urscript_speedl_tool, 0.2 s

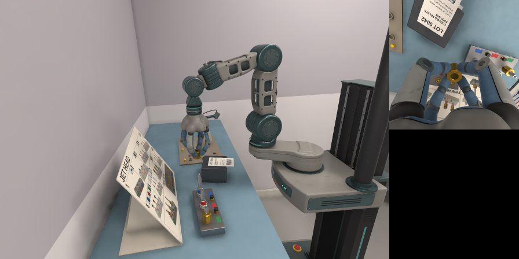R -16 388 780, 0 100 0, -37 0 -93, 24, tips 0 -21 157, 22 0 157, 0 22 157, -21 0 157. Base. Camera 568, -2 35 94, 100 6 0

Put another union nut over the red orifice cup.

speedl(in_tool([0.095, 0.226, 0.005, 0.01, -0.01, -0.20]), a=5)
rq_move(241)
set_thumb([0.000, 0.000, 0.000])
set_index([0.000, 0.000, 0.000])
set_middle([0.000, 0.000, 0.000])
set_ring([0.000, 0.000, 0.000])
set_base([0.000, 0.000, 0.00])
